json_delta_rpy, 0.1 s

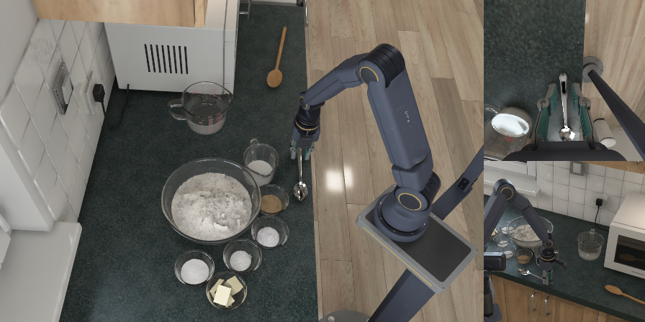R 440 0 17, 0 0 -100, -72 -69 0, 26. Camera -53 741 1182, 41 -42 -81, -68 -74 4

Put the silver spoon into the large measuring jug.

{}
